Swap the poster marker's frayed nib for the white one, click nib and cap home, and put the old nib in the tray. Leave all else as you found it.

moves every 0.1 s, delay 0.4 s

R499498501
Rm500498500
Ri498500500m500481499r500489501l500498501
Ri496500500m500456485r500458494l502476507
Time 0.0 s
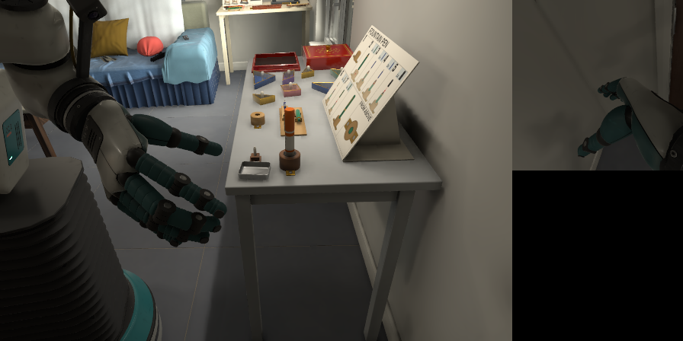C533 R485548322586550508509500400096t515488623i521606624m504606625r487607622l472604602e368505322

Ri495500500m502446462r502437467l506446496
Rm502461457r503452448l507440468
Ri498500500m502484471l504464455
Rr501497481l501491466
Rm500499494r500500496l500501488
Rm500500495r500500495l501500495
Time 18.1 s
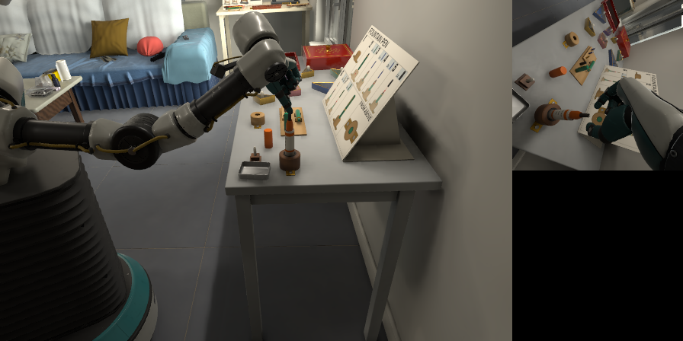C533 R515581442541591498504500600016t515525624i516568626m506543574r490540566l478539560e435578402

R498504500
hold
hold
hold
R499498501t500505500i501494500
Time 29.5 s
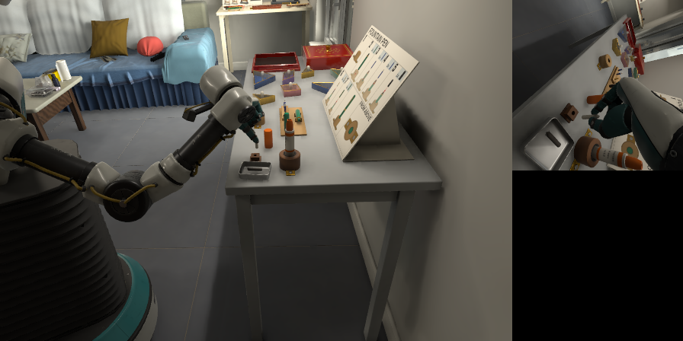C533 R493604451543590503493500600000t515535624i517553626m507544565r490541559l479540553e425606396

R530469487500505499500t502507498i501493498
R525483488t502509497i501492497m500501499r500501499l500500499
R516494492t502509497i502490496m500501498r500501498l500501498
R507498496499501499500t502511497i502489496m500501498
Rt501507498i501493498m500500498
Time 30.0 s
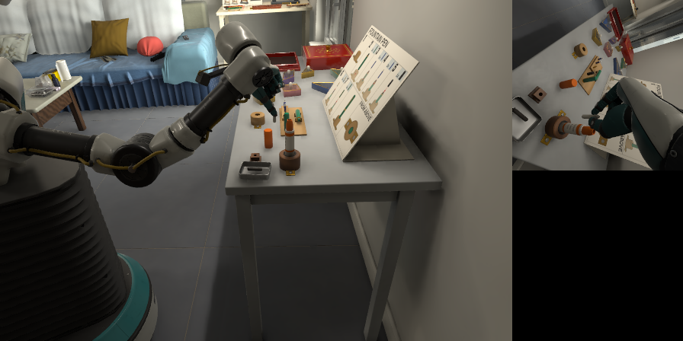C533 R507583446542591500501500600000t515535624i516554626m507544566r490542559l479541553e433586402

Rt501505499i500495499m500499500
Rm500499501r500500501l501499501
R498499501501500500500i501494498m500500502
R499502501504500500500r500499502l501499502
R499505500507500499500
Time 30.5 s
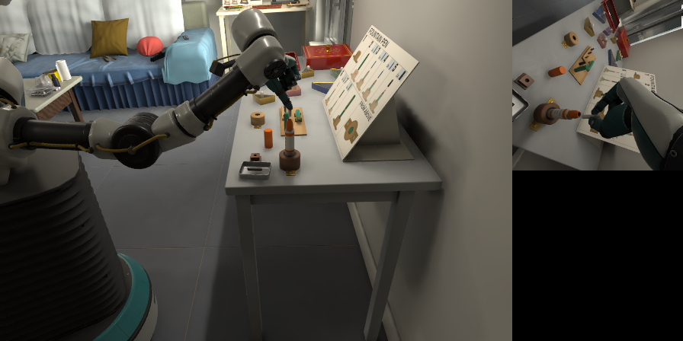C533 R515579442542591498504500600000t515536624i516554626m507545564r490542557l478542552e435577403

R498504500
R498501500503500500500
hold
hold
hold
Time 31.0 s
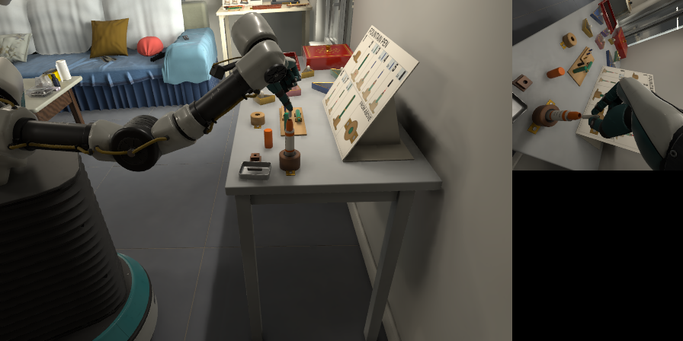C533 R515580442543590502504496600000t515535624i516553626m507545566r490542559l479541553e434579401

R498499501
R498501501499500500500
R498503501
R498504501
R499504501
R499504500
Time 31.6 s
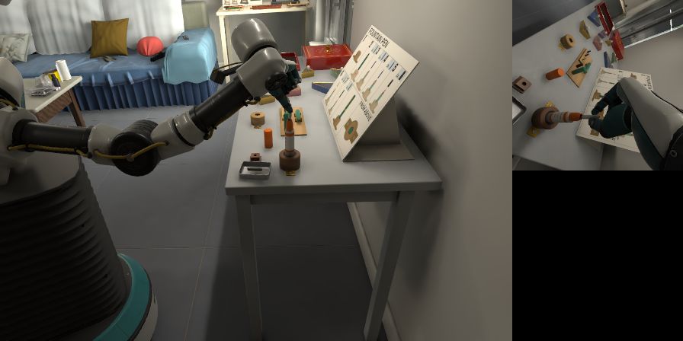C533 R515581442543590504504493600000t515535624i516553626m507545566r490541559l479540554e434580401

R498504500
R498504500
R498503501
R499503501
R499502501
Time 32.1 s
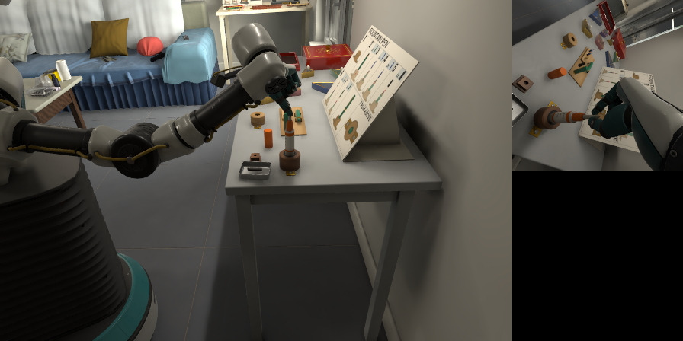C533 R515584443542591504504494600000t515535624i516553626m507545566r490541559l479540554e434582401

hold
R498499500
hold
hold
Rt503506498i501495498m500499501
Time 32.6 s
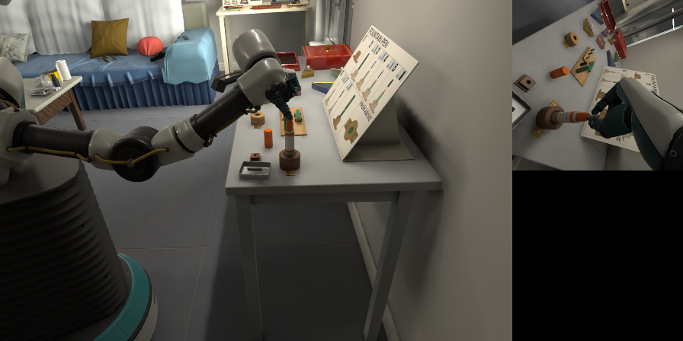C533 R515586443542590504504494600000t515535624i516553626m507545566r490541559l479540554e433584400

hold
Rt501503499i500498499
Rt499500500i500499500m500501499
Rt499497500i500502500
Rt500495500i500503500
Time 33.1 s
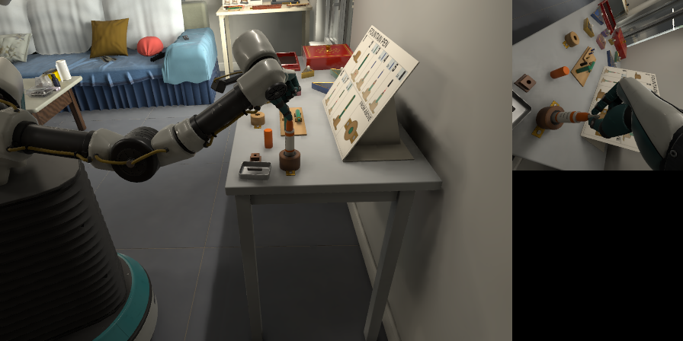C533 R515586443542590504504494600000t515535624i516554626m507544566r490541559l479540554e433584400

Rt500494500i499508499m500500502r500500502l500500501
Rt500497501r500499504l500499503
Rt500501500i499504500m500498505r500499505l500499504
Rr500499503l500499504
R499495501499500503500m499500505r500500502l500500502
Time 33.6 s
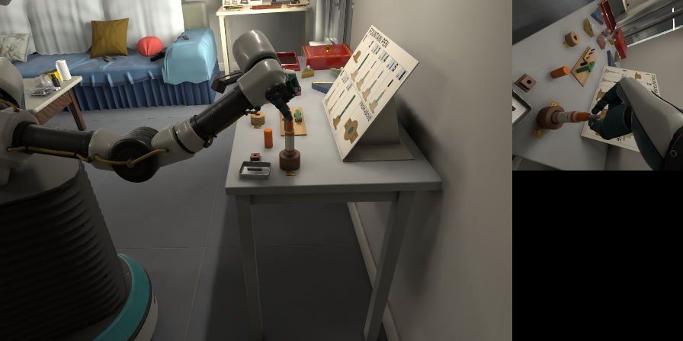C533 R515586442542591503504494600002t515533624i516556626m507545566r490541559l479540554e433584400

R500490501498500508500t500501500m500500502r500500502l500500502
R501486502498500512500m500500502
R500485502498500513500m500500502
R500486502498500513500
R499488506498499510500
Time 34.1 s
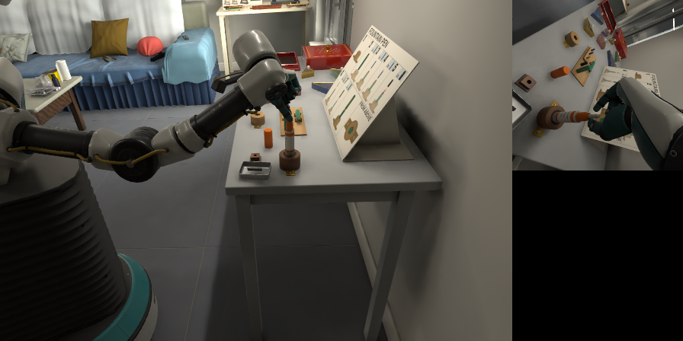C533 R515586442541591503504495600006t515531624i515562626m506543571r490540564l478539559e434583400

R498491511498499507500
R496495511
R495497507
hold
hold
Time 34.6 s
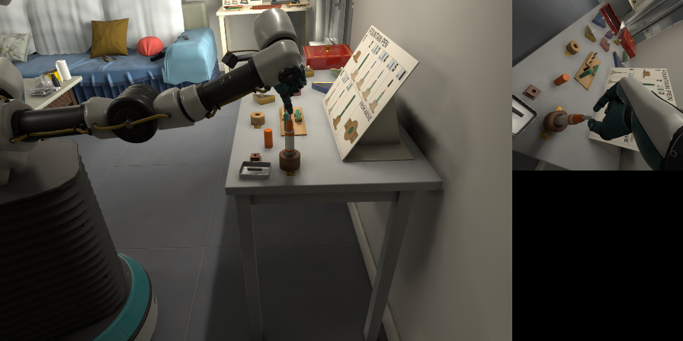C533 R515581443522598500505499600006t515532624i515562626m506543574r490540566l478539560e435561406

hold
hold
hold
hold
hold
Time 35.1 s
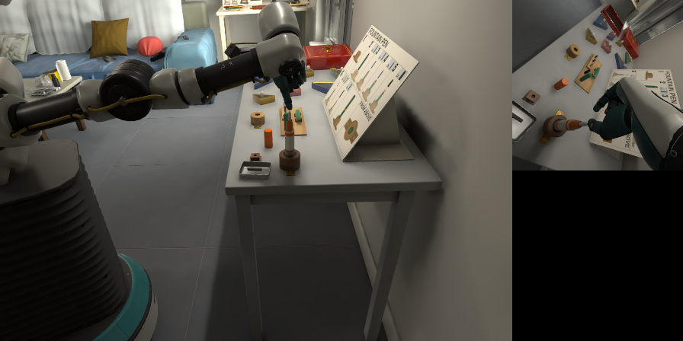C533 R515580446519598499504500600006t515532624i515562626m506543574r490540566l478539560e434552408

R495501500
R494503500
R495505500
R496505500
R496505500
R497507500
R498509500500500501500t502499501
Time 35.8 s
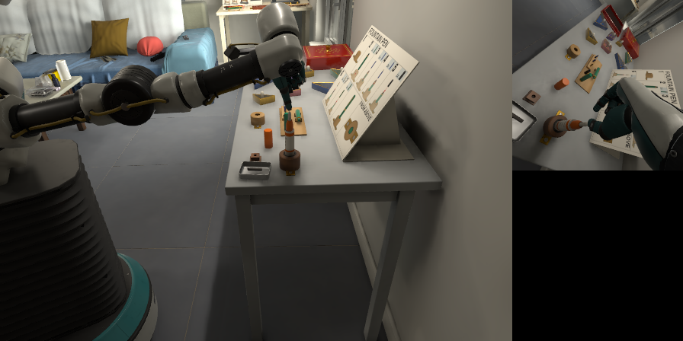C533 R515581446520598499504500600006t515532624i515562626m506543574r490540566l478539560e435556408

R498511500
hold
R499510500t504498501
R500504501t504499501
R500499501500500501500t505498501
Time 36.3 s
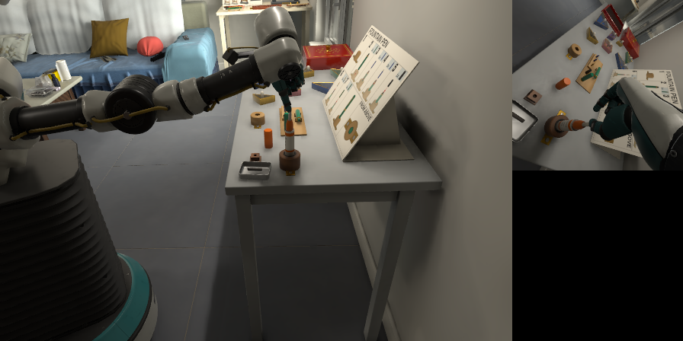C533 R514582446520598499504500600005t513533624i515562626m506543574r490540566l478539560e435560408

R499495498500500497500
R497494495500500491500
R496495492500500486500t502499500
R495497492500500484500t499500500
R495503494499500486500t498501500
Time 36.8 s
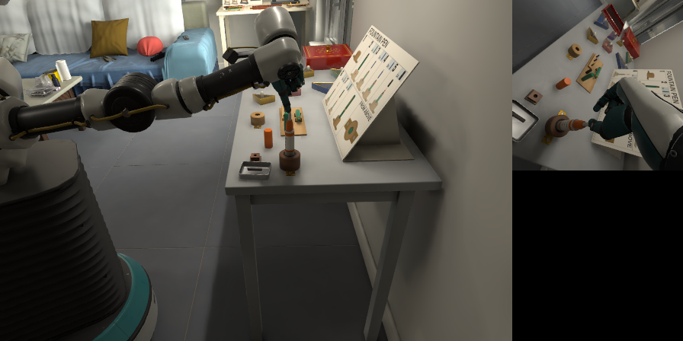C533 R514582446520598499504500600005t514532624i515562626m506543574r490540566l478539560e435558408

R496509496499500491500
R498513499500500495500
R499512499
R499507500
hold
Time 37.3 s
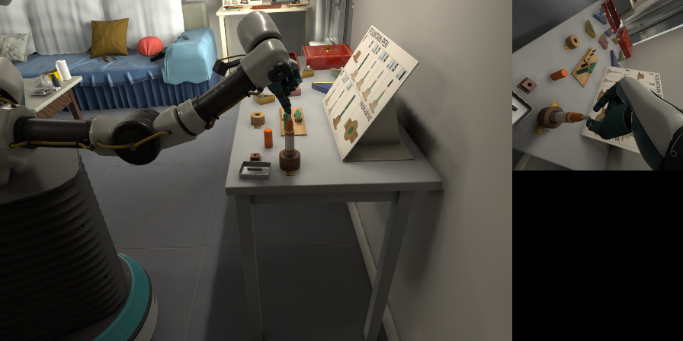C533 R514582443539592498504500600007t517531625i515562626m506543574r490540566l478539560e435577403

hold
hold
hold
hold
R500498501
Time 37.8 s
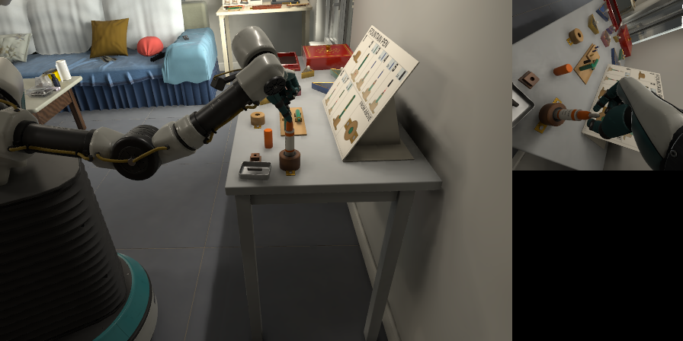C533 R514586442543590498504500600006t516532625i515562626m506543574r490540566l478539560e434583401

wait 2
R498498500
hold
Rt499506500i501495500
hold
Rt500507499i501494500
Rt500502499i500494500
hold
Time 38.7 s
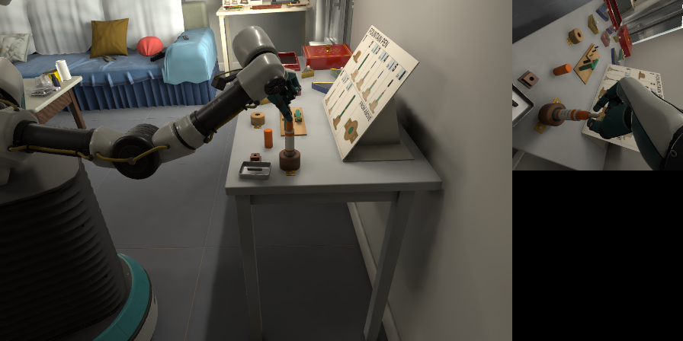C533 R515586442543590498504500600005t516532625i515562626m506543574r490540566l478539560e434583401

Rt500507498i501495498m500500499l501500499
R499497501t501513496i502491496m500500497r500500497l501500497
R499496500t501517495i502488495
Rt501515495i502488495m500500497r500500497l501500497
R498495501m500500497r500500497l500500498
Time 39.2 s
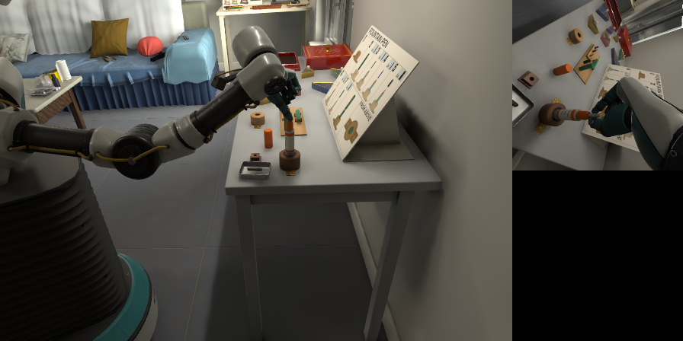C533 R515586442543590498504500600000t515536625i516556627m506543574r490540566l478539560e434583401

Rm500500497l500500498
Rm500500497r500500497l500500498
hold
Rm500500497r500500497l500501498
R498497501t500508498i501493498m500500499r500500499l500500499
